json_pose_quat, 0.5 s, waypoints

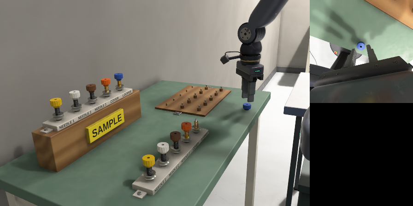R 368 -86 49, 0 0 -100, 65 -76 0, 33. Base. Camera 123 930 410, 50 -80 -35, -86 -51 -5
{"arm": {"position": [0.368, -0.086, 0.049], "rotation": [0.000, -0.937, -0.349, -0.001], "gripper": 0.033}, "base": [0.000, 0.000, 0.000]}

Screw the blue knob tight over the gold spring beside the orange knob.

{"arm": {"position": [0.369, -0.084, 0.010], "rotation": [0.000, -0.938, -0.347, 0.000]}}
